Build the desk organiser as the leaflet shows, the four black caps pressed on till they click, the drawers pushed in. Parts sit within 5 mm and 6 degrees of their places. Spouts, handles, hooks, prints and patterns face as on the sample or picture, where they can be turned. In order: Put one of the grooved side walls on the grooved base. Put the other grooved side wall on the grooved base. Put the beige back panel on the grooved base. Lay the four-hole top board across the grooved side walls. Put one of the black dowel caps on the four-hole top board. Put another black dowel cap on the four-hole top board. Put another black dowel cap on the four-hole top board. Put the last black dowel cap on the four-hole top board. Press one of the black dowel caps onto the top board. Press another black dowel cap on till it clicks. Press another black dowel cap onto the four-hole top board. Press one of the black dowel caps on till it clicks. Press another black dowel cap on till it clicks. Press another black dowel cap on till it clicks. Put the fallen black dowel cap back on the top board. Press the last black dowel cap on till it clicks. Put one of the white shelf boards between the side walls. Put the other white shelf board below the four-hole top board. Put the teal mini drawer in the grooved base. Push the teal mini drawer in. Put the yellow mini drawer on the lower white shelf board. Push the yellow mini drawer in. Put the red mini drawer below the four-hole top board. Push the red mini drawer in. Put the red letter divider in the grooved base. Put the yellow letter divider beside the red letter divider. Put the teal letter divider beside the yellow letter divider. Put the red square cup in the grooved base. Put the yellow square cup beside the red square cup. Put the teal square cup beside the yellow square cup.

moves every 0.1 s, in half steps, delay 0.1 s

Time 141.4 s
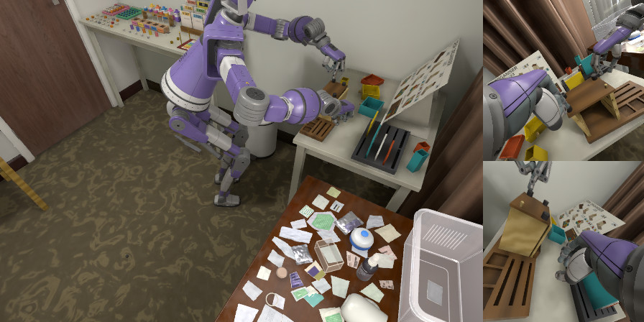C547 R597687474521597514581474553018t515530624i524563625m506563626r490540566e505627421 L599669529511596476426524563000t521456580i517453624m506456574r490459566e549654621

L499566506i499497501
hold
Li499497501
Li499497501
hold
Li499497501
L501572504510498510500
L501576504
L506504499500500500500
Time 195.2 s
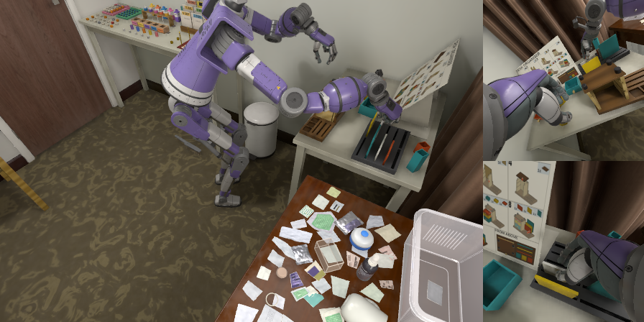C547 R642687476510590542585514450016t515531624i524562625m506563625r490540566e542650455 L591660548515599492413517546026t515474624i524433625m506433625r490460566e540656623

R500516500m500496500
R500506500t500504500i500495500m500496500
Rt500503500i500495500m500496500
R500502500t500503500i500495500m500496500
R500500500t500501500i500497500m500495500
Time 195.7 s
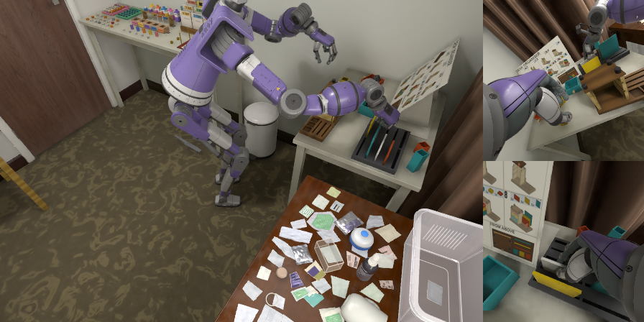C547 R642692476510590542585514450006t515536624i524556626m506557625r490540566e541652456 L591660548515599492413517546026t515474624i524433625m506433625r490460566e540656623

R500494500t500499500i500500499m500495500
R500482500t500504499i499497499m500499499
R500454500t501511497i499495498m500498498r500500499
R500434500t502517495i498492498m499496497r500500497
R500452500t502517494i498492497m499494497
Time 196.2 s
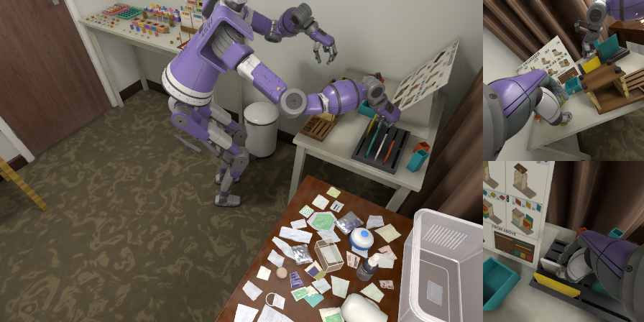C547 R642687476510590542585514450003t515536624i524553625m507554625r490540565e542650455 L591660548515599492413517546026t515474624i524433625m506433625r490460566e540657623

R500482500i498491496m499492496r500500497
Ri498490496r500500497
hold
Rr500500497
hold
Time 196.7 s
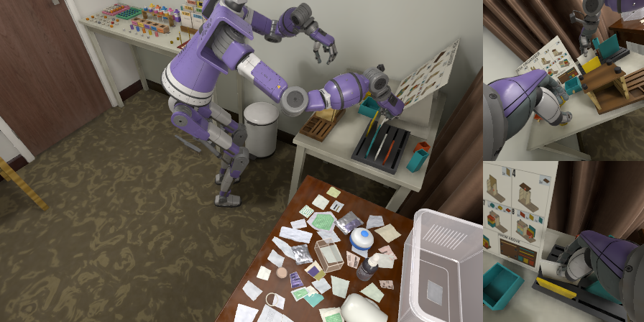C547 R642681476510590542585514450001t515538624i524553626m506555625r490540560e543648455 L591660548515599492413517546026t515474624i524433625m506433625r490460566e540657623

R500496502500500498500r500501497
R502474509495502487500e491498486
R503448517487504473500
R490438529483504464500r500501499
R472444537483504464500
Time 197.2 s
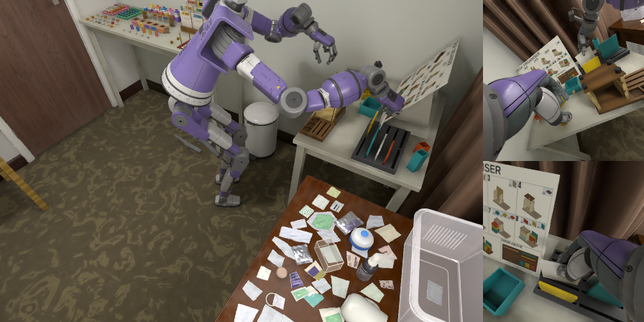C547 R643676477519590538585504448001t515538624i524553626m506555625r490541557e541648452 L591660548515599492413517546026t515474624i524433625m506433625r490460566e540657623

R456456544483504464500
R447464546483502464500
R441470547483502464500
R439476546485502466500
R435480548485502466500
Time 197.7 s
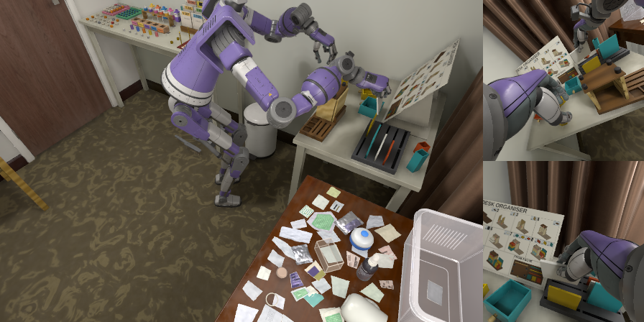C547 R634664487548584524580470447001t515538624i524553626m506554625r490542556e530655447 L591660548515599492413517546026t515474624i524433625m506433625r490460566e540657623

R431484547483502466500e461532500
R427488546483502466500e462532504
R425490548483502464500e461536508
R423494547483502464500e460540514
R418496548481502465500e459540518
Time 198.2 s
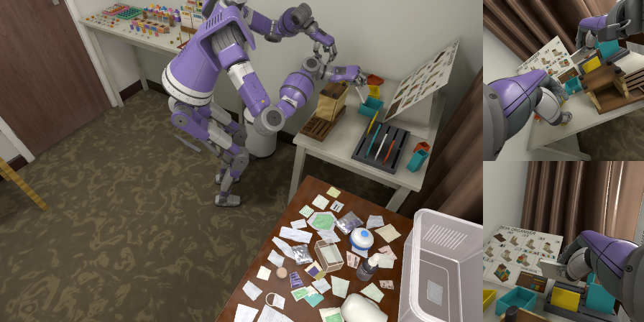C547 R617659499573568511564439453001t515538624i524553626m506554625r490542556e520664447 L591660548515599492413517546026t515474624i524433625m506433625r490460566e540656623

R414500549480502467500e459538520 L500498500
R410504551479502465500e457538522
R405510552479502465500e456538525
R403516555476502466500e455538527
R403522555476504466500e455534529
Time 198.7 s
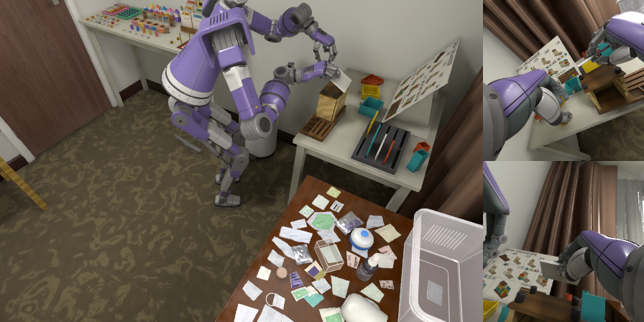C547 R592657512592539500537413466001t515538624i524553626m506554625r490542556e509674452 L591660548515599492413517546026t515474624i524433625m506433625r490460566e540656623

R401530555478504469500e457530532
R405544554478504471500
R416558552478504471500
R437580548479504473500t502514495i497490495r500501499
R462600543481504475500
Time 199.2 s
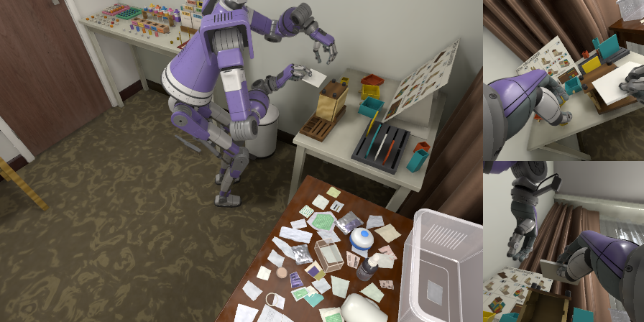C547 R567664525599511491509402483001t515538624i524553626m506554625r490542556e497682461 L591660548515599492413517546026t515474624i524433625m506433625r490460566e540656623

R502608531487502485500
R534602515e523516546
R547580500e528508532
R547556489
R531528488
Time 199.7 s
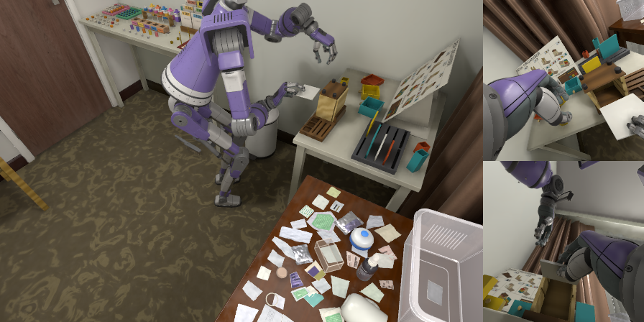C547 R568689532599497489497400492001t515537624i524552625m506554625r490543555e499687472 L591660548515599492413517546026t515474624i524433625m506433625r490460566e540656623

R516512493
R504504499
R502502500
hold
hold
R503498496500504500500
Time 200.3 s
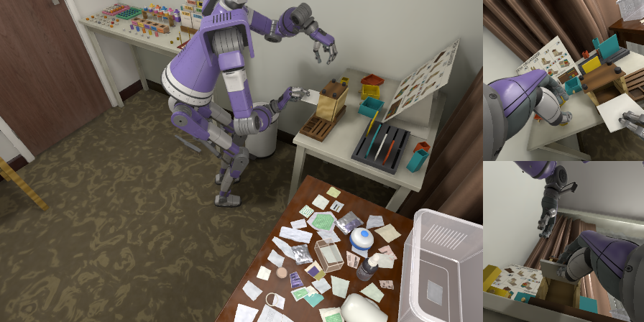C547 R572693530599498489497400492001t515537624i524552625m506554625r490543555e501687474 L591660548515599492413517546026t515474624i524433625m506433625r490460566e540656623

R508496493
R508498493
R508500493
R505502497502502498500
R502502498
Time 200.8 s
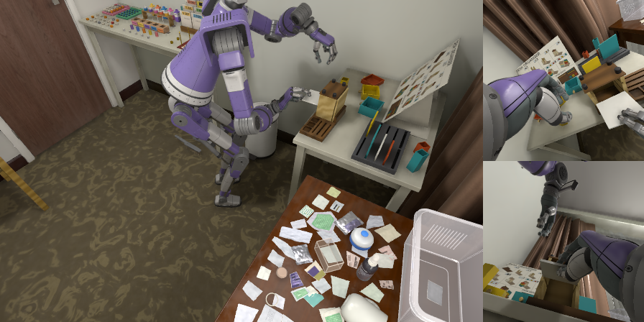C547 R574692529599498488497400492001t515537624i524552625m506554625r490543555e501687473 L591660548515599492413517546026t515474624i524433625m506433625r490460566e540656623

R502502498502500498500
R503504496502500498500
R503502496500502500500
R503498495
R503498495496502501500
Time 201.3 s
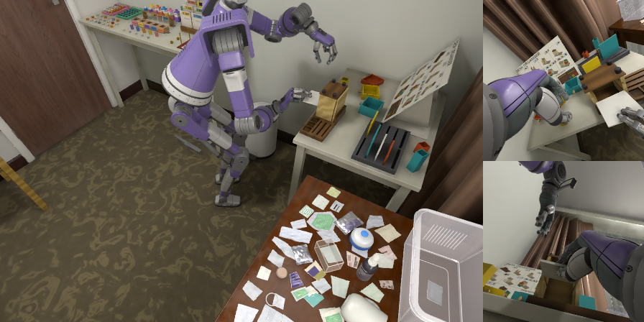C547 R575693528599497486496401490001t515537624i524552625m506554625r490543555e502687475 L591660548515599492413517546026t515474624i524433625m506433625r490460566e540656623

R501502496495500503500
R502502498495500505500
R502502498495500503500
R508500502498506500500
R511498504502512498500
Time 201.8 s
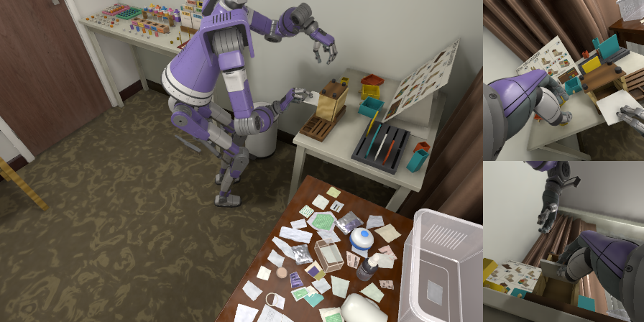C547 R575693527599500486499400494001t515537624i524552625m506554625r490543555e502686473 L591660548515599492413517546026t515474624i524433625m506433625r490460566e540656623

hold
hold
L500500500
R502500500
hold
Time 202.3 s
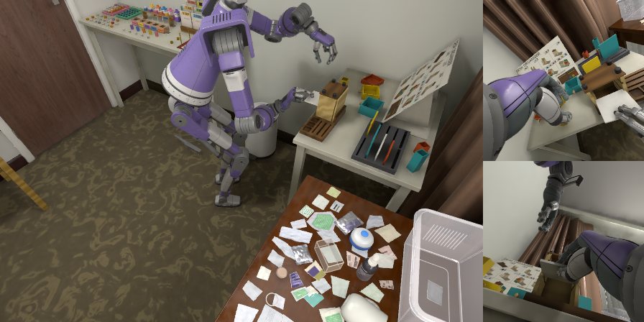C547 R577693527598499481498400493001t515537624i524552625m506554625r490543555e502687476 L591660548515599492413517546026t515474624i524433625m506433625r490460566e540656623

hold
R520500484
R539498469
R549498463502502500500
R546500467502502502500t502511497i498492498m500495498
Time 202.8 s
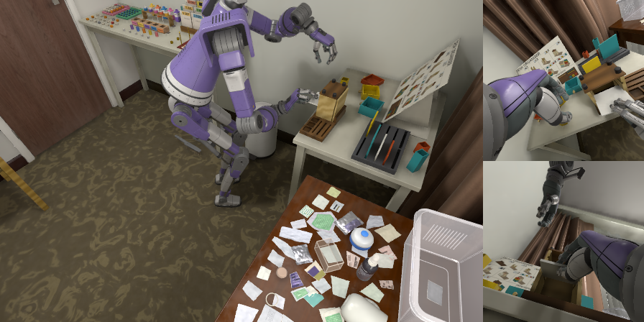C547 R582693524598499481498400493001t515537624i524552625m506554625r490543555e504687475 L591660548515599492413517546026t515474624i524433625m506433625r490460566e540656623

R527500479t501504499i499497499m500498499
R510500492t500499500i500500499m500501500
Rt500499500i500502500
Rt500499500i500502500m500502500
Rt500498500i500502500m500503500
Rt500495500i500507500m500507500r500499502
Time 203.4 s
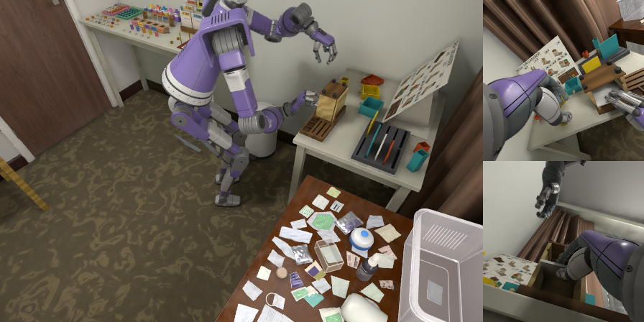C547 R587693520598500480499400493006t515535625i524554625m506556625r490543555e507685473 L591660548515599492413517546026t515474624i524433625m506433625r490460566e540656623

Ri500507500r500499505
Rt500498500i500506500r500497506
Rr500498506
R495500503r500499505
R471500522r500500504
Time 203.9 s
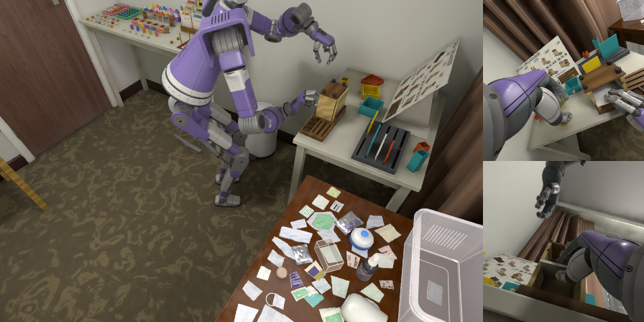C547 R587693520598500480499400493017t515531625i524562625m506563625r490540562e506685473 L591660548515599492413517546026t515474624i524433625m506433625r490460566e540656623

R449502538500500502500
R457506530499500514500
R482510508499500526500
R496512499497500534500
R500514498495500534500
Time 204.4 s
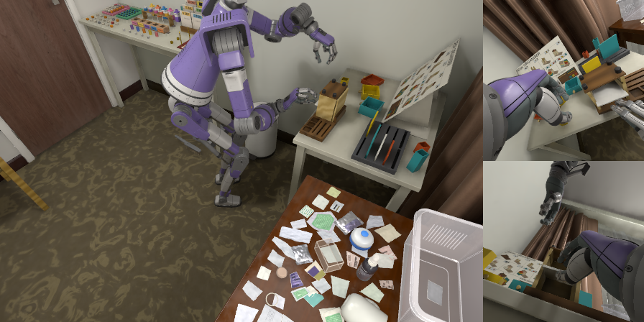C547 R579694525597510480508401493017t515531625i524562625m506563625r490540566e501687473 L591660548515599492413517546026t515474624i524433625m506433625r490460566e540656623

R506508493497498522500
R515502487
R524500483500500500500
R526500481e519492490
R517500487
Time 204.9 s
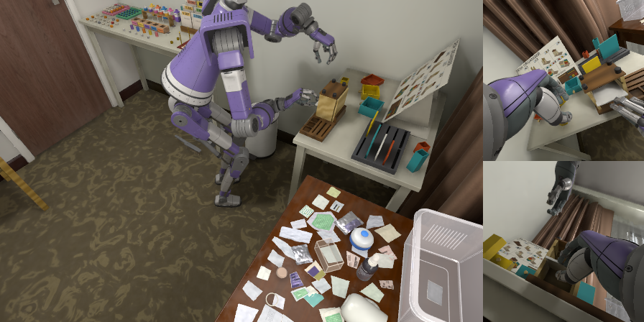C547 R582697523595525480524403495017t515531625i524562625m506563625r490540566e500686469 L591660548515599492413517546026t515474624i524433625m506433625r490460566e540656623

hold
R500500500
hold
hold
R486480519
R471456539
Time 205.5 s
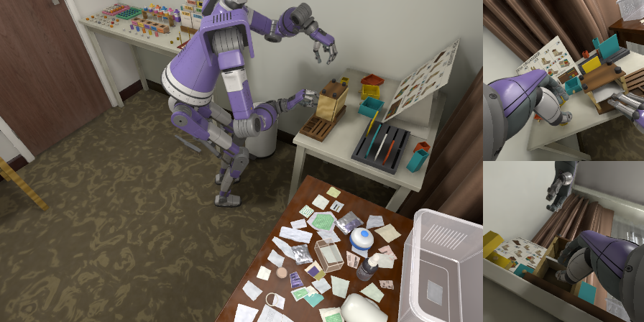C547 R584697521595524480524403495017t515531625i524562625m506563625r490540566e501685468 L591660548515599492413517546026t515474624i524433625m506433625r490460566e540656623

R479426543
R500404531
R522392513e526492495
R534396493504498501500e534486485
R546404467511496506500e533478468
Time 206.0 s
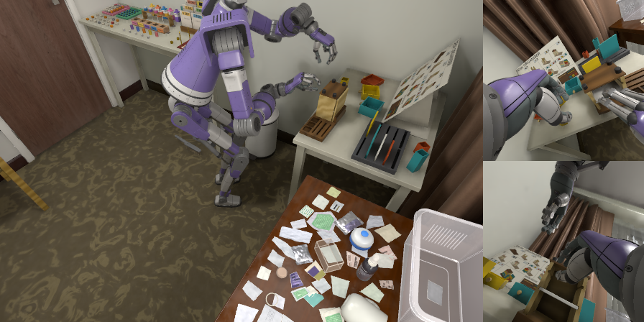C547 R582677529595525480524403495017t515531625i524562625m506563625r490540566e502685469 L591660548515599492413517546026t515474624i524433625m506433625r490460566e540656623

R554414446518492512500
R560428431523492515500
R562440421527492518500
R559452412526492520500e521450431
R559462406528494520500e518440426
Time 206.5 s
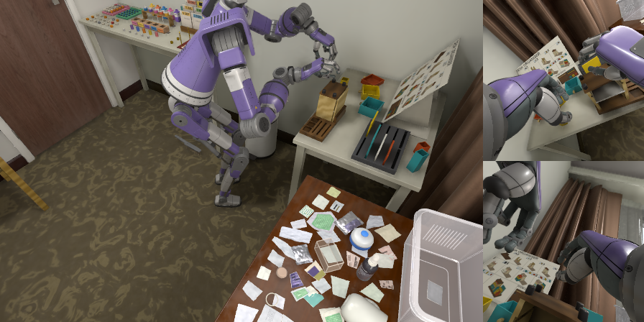C547 R597656515592538490536409481017t515531625i524562625m506563625r490540566e510677458 L591660548515599492413517546026t515474624i524433625m506433625r490460566e540656623

R557470404528496522500e511436429
R554476401526498524500e504432431
R552482397525498528500e498426432
R550488396524498530500e495422436
R548494400524500532500e493422443
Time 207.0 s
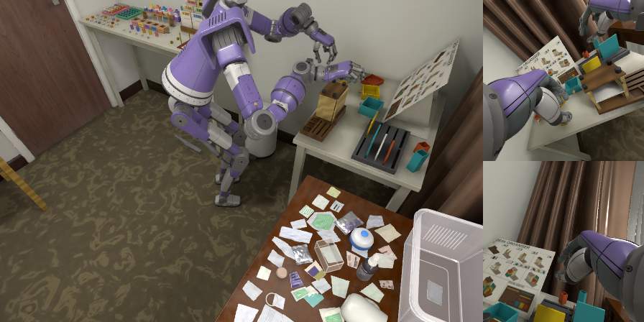C547 R611649490582557505555425462017t515531625i524562625m506563625r490540566e512660439 L591660548515598492413517546026t515474624i524433625m506433625r490460566e540656623

R546498399524500534500
R541504404522498533500
R539510404521498535500
R535518409519498535500
R533524413517498534500
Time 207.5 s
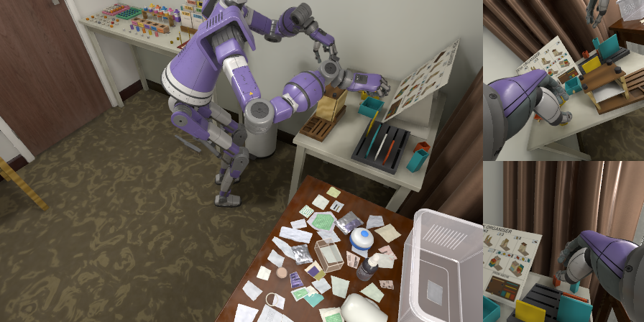C547 R621650467564574519572450451017t515531625i524562625m506563625r490540566e511641428 L591660548515599492413517546026t515474624i524433625m506433625r490460566e540656623

R529536418517498536500
R526544426517496536500
R524558442515494536500
R522568455515494536500
R517574475515494536500
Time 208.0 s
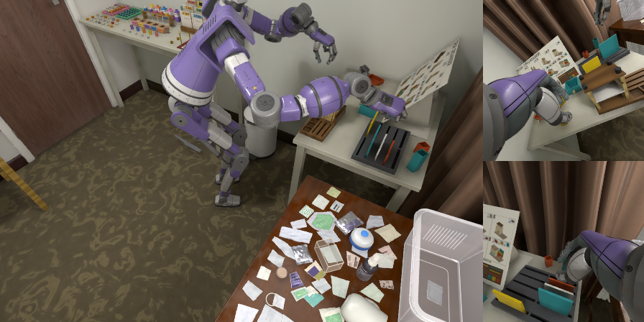C547 R628659446537587533584483448017t515531625i524562625m506563625r490540566e518636429 L591660548515599492413517546026t515474624i524433625m506433625r490460566e540656623

R516580491515494536500
R515580505513492535500
R513574515512492531500
R507548514508496520500
R501518504502500509500
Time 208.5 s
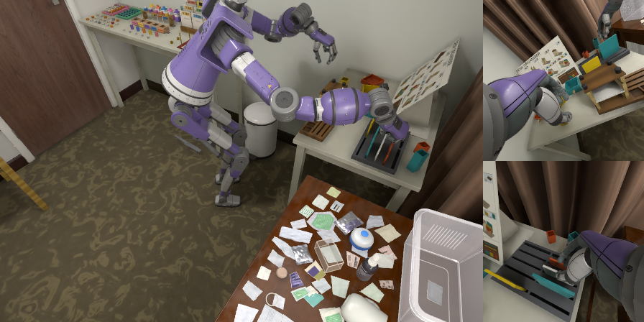C547 R632680444504588548587521455017t515531625i524562625m506563625r490540566e534640441 L591660548515599492413517546026t515474624i524433625m506433625r490460566e540656623

hold
hold
hold
R500512500
R498526498
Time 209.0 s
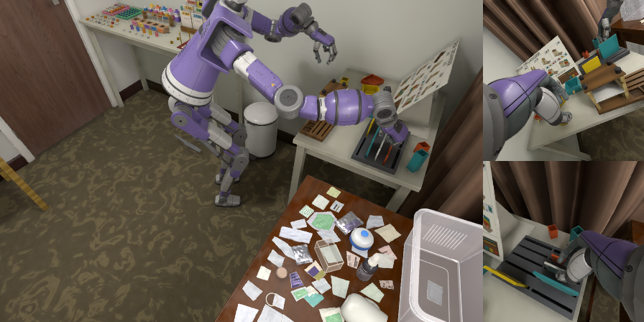C547 R632683444500587549586525456017t515531625i524562625m506563625r490540566e536639442 L591660548515599492413517546026t515474624i524433625m506433625r490460566e540656623

R498540498498500502500
R500546500t500503500i500498500m500497500
R502538502500500500500t500506500i500496500m500495500
R500520500i500496500m500495500
Rt500505500i500496500m500498501
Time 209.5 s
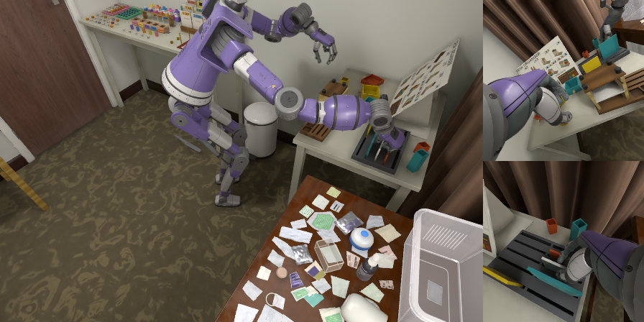C547 R632691444500588548586524456011t515533625i524561625m506557624r490540566e536642444 L591660548515599492413517546026t515474624i524433625m506433625r490460566e540656623

R498514500t500500499i500496500m500503501
Ri500496500
R500502500i500495500
R502496500i500495500
R502484500t501503500i499499500m500501501
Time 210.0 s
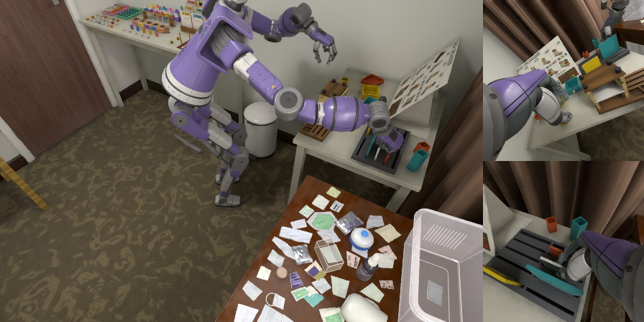C547 R631692444500588548586524456006t515534624i524555625m506555624r490540566e536643444 L590660548515598492413517546026t515474624i524433625m506433625r490460566e540656623

R500456500t501510498i498498499m500498500r500500498
R498436500t502515495i498496497m500495498r500500497e497474483
R500450500t501507498i499496498m500498499r500500497e499476487
R500480500t501506498i499495498m500497498r500500497
Ri499494498m500496498r500500497
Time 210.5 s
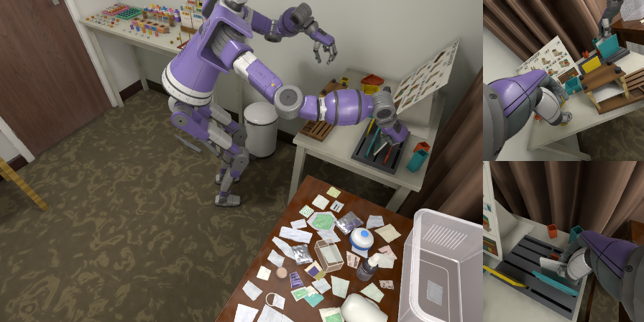C547 R631683444500588548586524455002t515538623i523555625m506556625r490540563e536639442 L591660548515599492413517546026t515474624i524433625m506433625r490460566e540656623

Rt500507498m500495498r500500497
Ri499494498r500501497
Rr500501497
hold
hold
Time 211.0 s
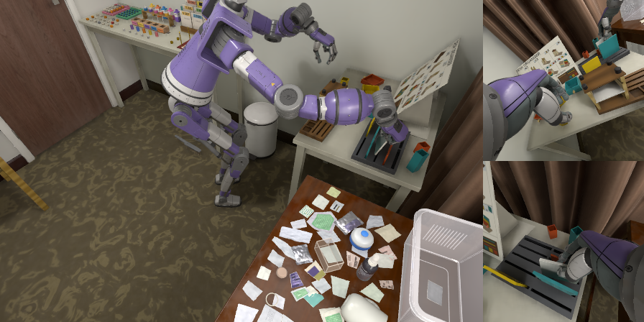C547 R631682444500587548586525456002t515537624i524554625m507555624r490541559e536639442 L591660548515599492413517546026t515474624i524433625m506433625r490460566e540656623

R516460501501500496500t501508497m499496498r500501499
R528422504502500492500
R522402513502500492500t501509497r500501499
R504408528501500494500t501508498r500501499
R482428547501500496500
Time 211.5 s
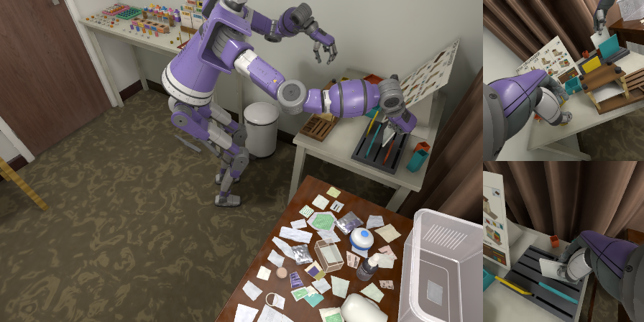C547 R635669446503587549587522456002t515537623i524554625m506555624r490542556e539634443 L591660548515599492413517546026t515474624i524433625m506433625r490460566e540656623

R464452566t501509497
R453488578t501511497i499494498m500495498
R452516582502500502500t501512496i499493497m500494497e466518478
R456540583501500504500t501512496i498493497e474518486
R458552581501498506500t501513496i498492497m499492497
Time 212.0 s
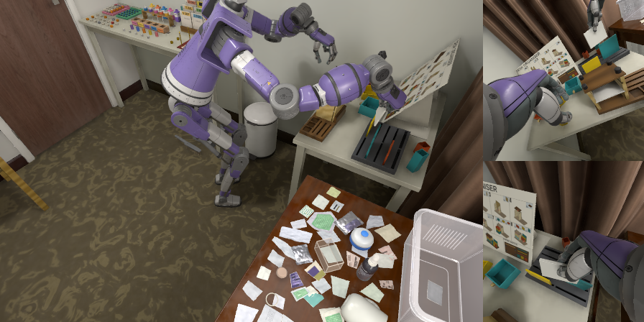C547 R627660462505587549587520455002t515538624i524553625m507555625r490543556e532635437 L591660548515599492413517546026t515474624i524433625m506433625r490460566e540656623

R463554580498498508500
R464552574498500508500t501511496i499493497m499494497
R478532548499500506500t501509497i499495498m500495497
R492512517
hold
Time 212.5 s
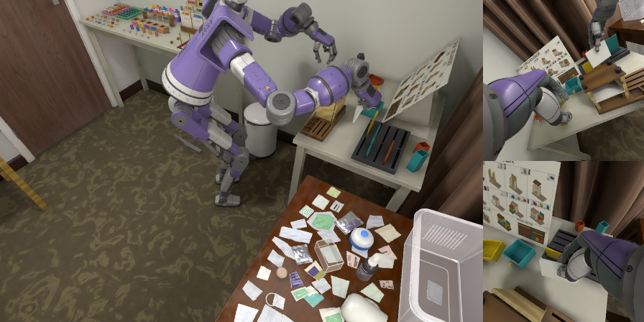C547 R618672481500588548586524455002t515537624i524553625m506555625r490543556e529641437 L591660548515599492413517546026t515474624i524433625m506433625r490460566e540656623

R500500498m499495498
hold
hold
hold
B500500496
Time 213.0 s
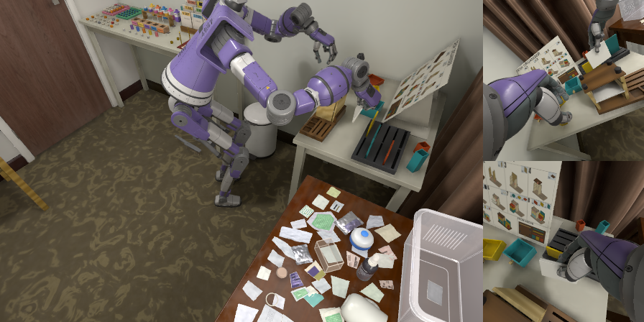C547 R617672481500588548586525455002t515537624i524553625m506555625r490543556e529641437 L591660548515599492413517546026t515474624i524433625m506433625r490460566e540656623

B501502483
B501504465
B502505448
B502506438
B502506435
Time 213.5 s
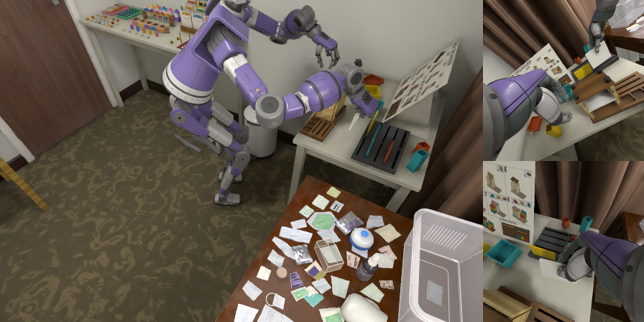C547 R610672466505588548581525446002t515537624i524553625m506555625r490543556e520641433 L591660536514599491418517555026t515474624i524433625m506433625r490460566e547656617

B502506438
B502505450
B501504466
B501502485
hold
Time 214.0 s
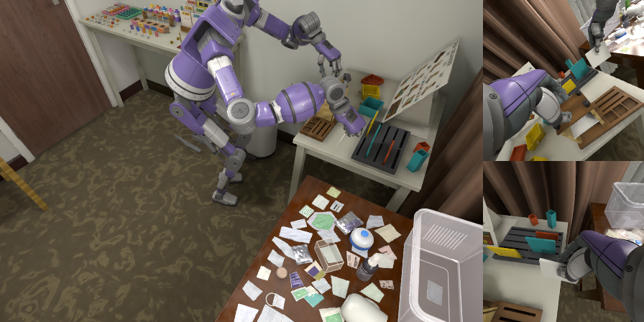C547 R594672444514588546569525432002t515537624i524553625m506555625r490543556e498641428 L588660516512599488430517569026t515474624i524433625m506433625r490459566e561656602

hold
hold
hold
R484516507488502491500
R470534514475504481500
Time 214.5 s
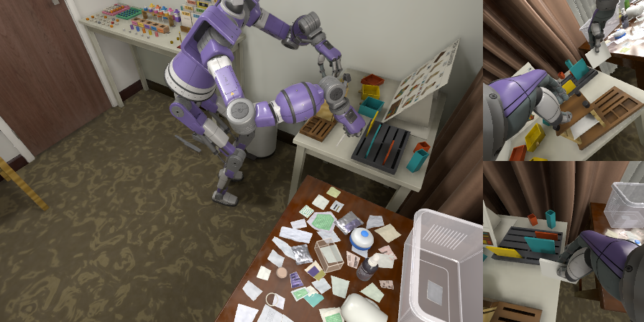C547 R595672444514588546570525432002t515537624i524553625m506555625r490543556e497641428 L588660516512599488430517569026t515474624i524433625m506433625r490459566e562656602

R463540521472506476500t502510497m500494497
R462536525473506474500t502509497
R463536529472504476500
R462536533472504476500t501509497
R464530537475506474500
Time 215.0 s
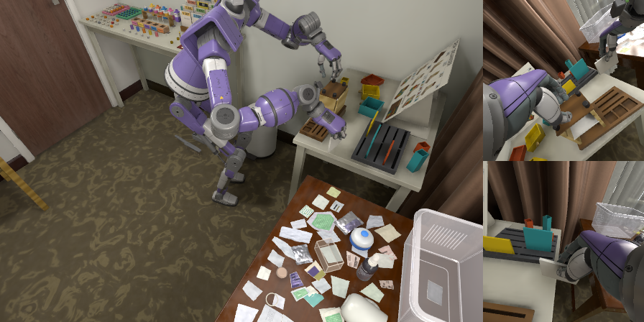C547 R586682449536591521568490427002t515537624i524553625m507555625r490543556e483645426 L588660516512599488430517569026t515474624i524433625m506433625r490459566e562656602

R462526543473506474500t501510497
R463520548473506474500
R465516550473506474500t501512496i498494498m499494497
R467510552473506472500t502513495m499493496e487552534
R468508557473506472500t502514495i498493497e490554539
